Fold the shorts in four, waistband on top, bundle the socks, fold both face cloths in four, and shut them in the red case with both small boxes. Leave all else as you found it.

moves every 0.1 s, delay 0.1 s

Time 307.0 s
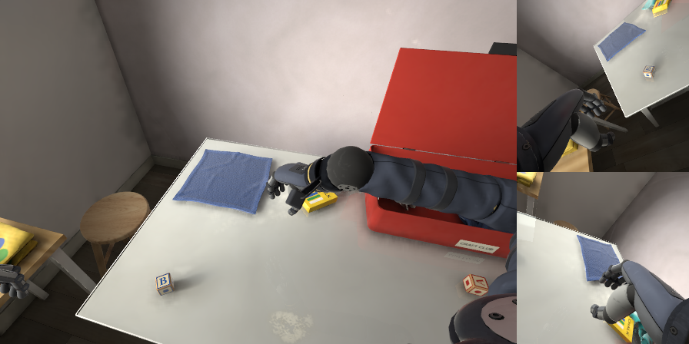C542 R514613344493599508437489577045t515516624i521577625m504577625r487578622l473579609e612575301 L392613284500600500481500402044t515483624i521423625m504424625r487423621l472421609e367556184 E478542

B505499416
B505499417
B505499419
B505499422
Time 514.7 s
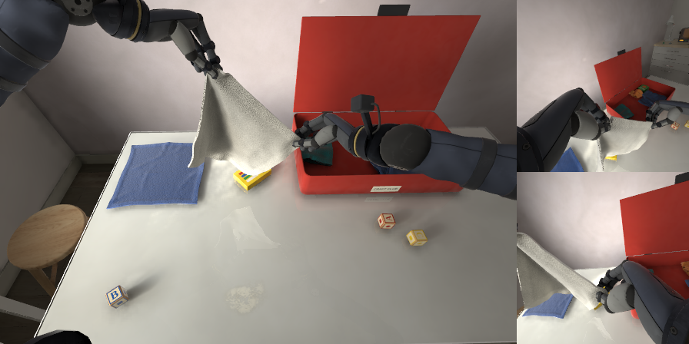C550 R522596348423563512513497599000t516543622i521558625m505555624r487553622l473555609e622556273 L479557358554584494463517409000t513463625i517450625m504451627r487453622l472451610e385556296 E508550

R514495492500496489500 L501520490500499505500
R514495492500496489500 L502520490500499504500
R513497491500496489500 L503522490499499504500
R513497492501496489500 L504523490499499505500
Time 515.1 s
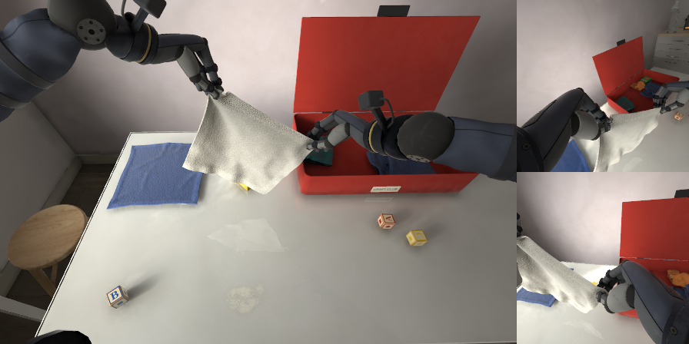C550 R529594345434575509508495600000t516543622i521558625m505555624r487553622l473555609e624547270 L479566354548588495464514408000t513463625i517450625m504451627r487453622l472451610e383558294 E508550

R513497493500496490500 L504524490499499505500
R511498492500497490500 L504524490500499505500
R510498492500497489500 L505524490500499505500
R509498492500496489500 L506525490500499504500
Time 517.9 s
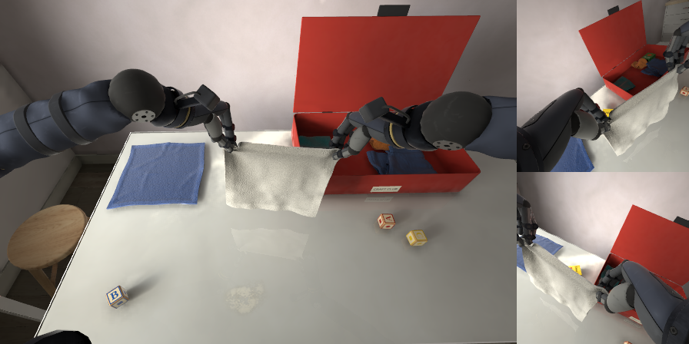C550 R541593337467594504492494599000t516543622i521558625m505555624r487553622l473555609e625535266 L485593344533594495466507406000t513463625i517450625m504451627r487453622l472451610e385565295 E508550

R501501502 L500503502
R501503505 L500506505
R501504507 L501509508
R501505509 L501510509
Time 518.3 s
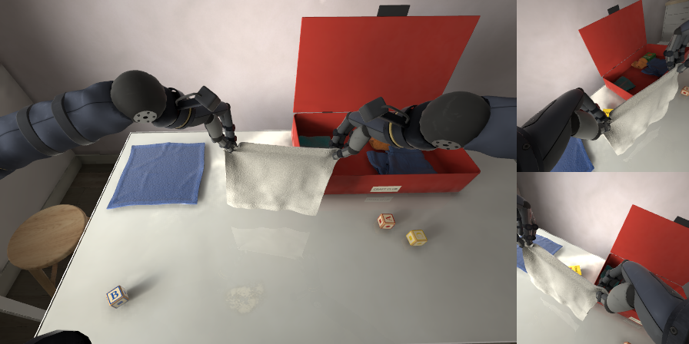C550 R541594338467594504492494599000t516543622i521558625m505555624r487553622l473555609e625536266 L485594345533594495466507406000t513463625i517450625m504451627r487453622l472451610e386565295 E508550

R502507509 L502513509
R502509509 L502515509
R502511507 L501518508
R502512506 L501519507500499500500
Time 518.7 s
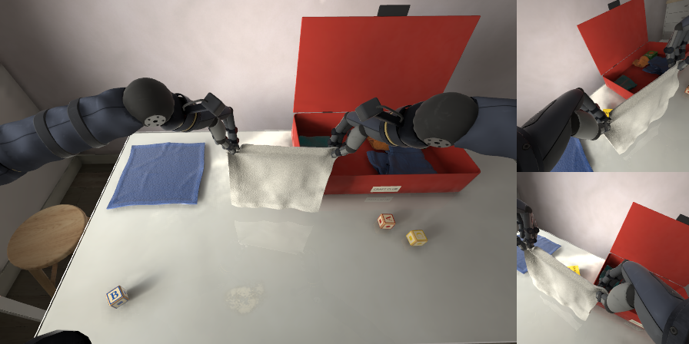C550 R542597341467594503492494600000t516543622i521558625m505555624r487553622l473555609e624537268 L486600348533594494466506406000t513463625i517450625m504450627r487453622l472451610e387568296 E508550

R501514502 L501520504
R500514499 L501519500
R500514493501501500500 L499518493
R499514487 L498516488501501500500
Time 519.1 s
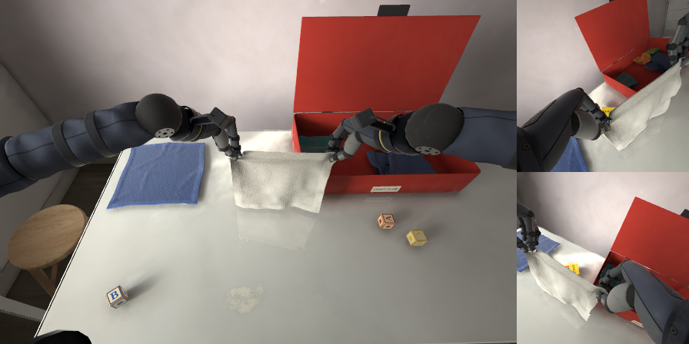C550 R542602342467594503492494600000t516543622i521558625m505555624r487553622l473555609e624540270 L486608350533594494467506406000t513463625i517450625m504451627r487453622l472451610e388571296 E508550

R498516481500501500500 L498515483
R498516479e505509494 L498515481500501501500
R498516480500501500500e505509494 L498516482
R498516482e504512495 L497516484500501500500
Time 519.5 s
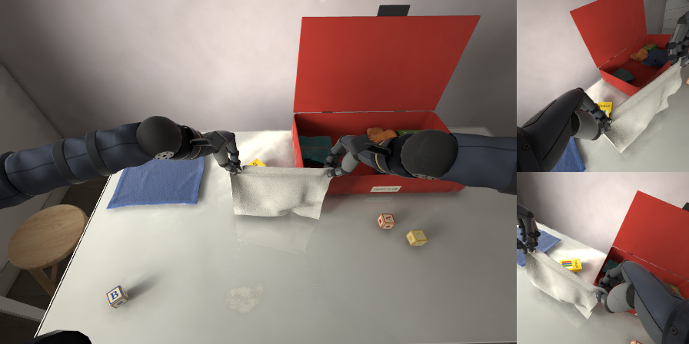C550 R541609336467594504494493600000t516543622i521558625m505555624r487553622l473555609e625545268 L486615344533594495465507406000t513463625i517450625m504451627r487453622l472451610e386574293 E508550

R499517483500501500500e504512495 L498515485
R499516483 L498515485500501500500
R498516483500501500500 L498515485
R498516483 L498515485500501500500e496502493
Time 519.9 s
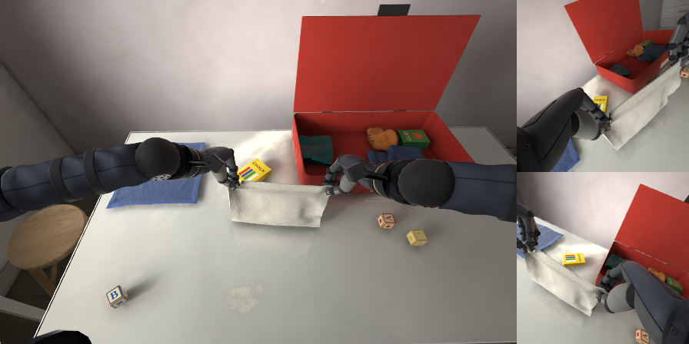C550 R541616328467594505495493600000t516543622i521558625m505555624r487553622l473555609e627549266 L485621337533594495464507407000t513463625i517450625m504450627r487453622l472451610e384576289 E508550

R498517483 L498515485
R499517483500501500500 L498515485
R498517483 L498515485499501500500
R498516483500501500500 L498515486
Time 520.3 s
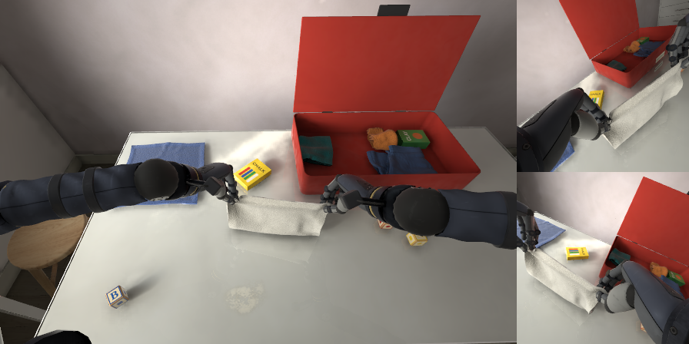C550 R540623321467594506496493600000t516543622i521558625m505555624r487553622l473555609e628555264 L484628331533594494463507407000t513463625i517450625m504451627r487453622l472451610e382578286 E508550

R498516483 L498515486500501500500
R498516484499501501500 L498515485
R499517483e499510497 L498514485500502501500
R499517483500501500500 L498514486
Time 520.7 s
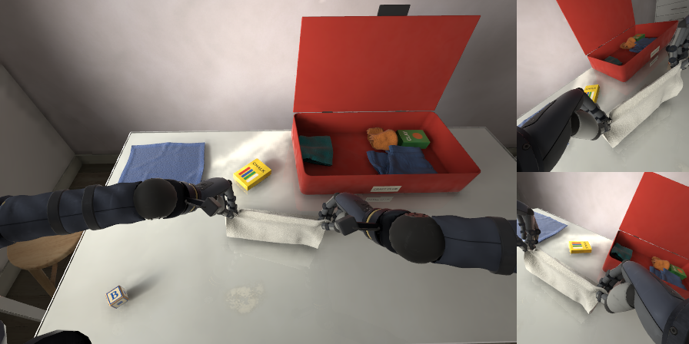C550 R539630314467594506498493600000t516543622i521558625m505555624r487553622l473555609e628562262 L483634325533594493462507408000t513463625i517450625m504451627r487453622l472451610e381581282 E508550

R498517483 L498514486500501500500
R498516483500501500500 L498515485500501500500
R498516483500501500500 L498514485500501500500
R498515483500501500500 L498513485500501500500
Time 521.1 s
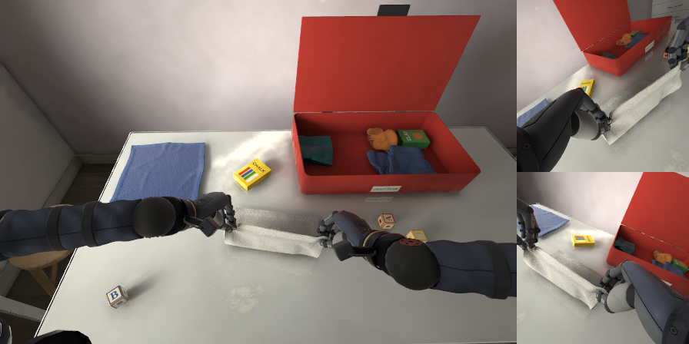C550 R538637307467594506499493600000t516543622i521558625m505555624r487553622l473555609e628567261 L483640319533594493460507408000t513463625i517450625m504450627r487453622l472451610e380583279 E508550

R498515482500501500500 L498513484
R498515482 L498513484500501500500
R498515482500501500500 L498513484
R497514482e498511497 L498512484
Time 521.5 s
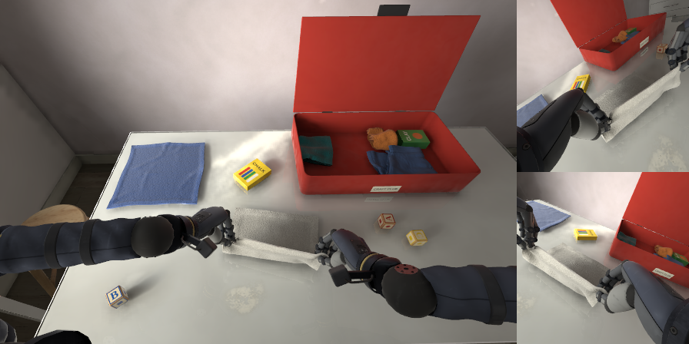C550 R537644300467594507500493600000t516543622i521558625m505555624r487553622l473555609e628573258 L482646312533594492459507409000t513463625i517450625m504450627r487453622l472451610e379586275 E508550

R498513483 L498511484
R498511485 L498510486500501500500
R499509488500501500500 L498508488
R498507490 L498506490
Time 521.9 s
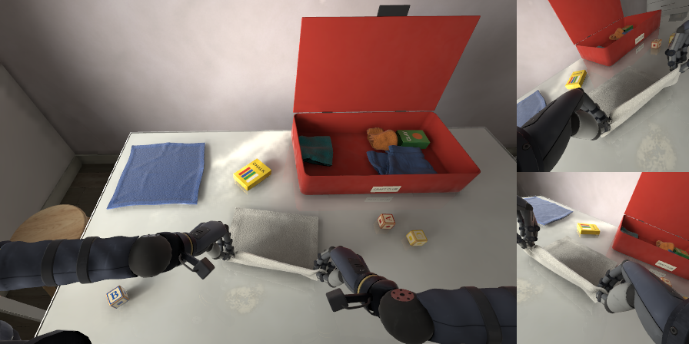C550 R536650293467594507501493600000t516543622i521558625m505555624r487553622l473555609e627578256 L481651305533594492458507409000t513463625i517450625m504451627r487453622l472451610e378588271 E508550

R499505492 L499504493
R499504495 L499503495
R500502497
hold
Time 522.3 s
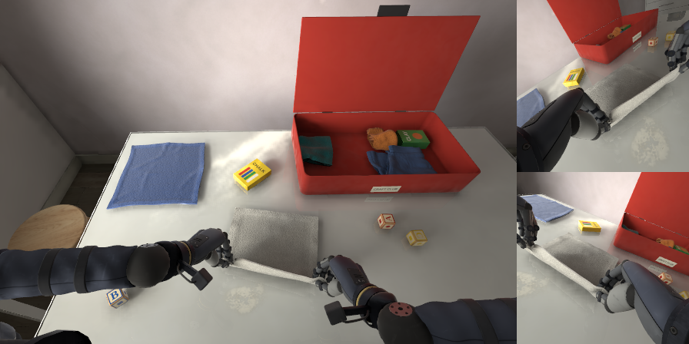C550 R536652289467594508502493600000t516543622i521558625m505555624r487553622l473555609e627581255 L481653302533594492458507409000t513463625i517450625m504450627r487453622l472451610e377589269 E508550

L500500500
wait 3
R500497501499500500500 L500498501
R500495502 L500496501499500501500
R500492503499499500500 L500494502
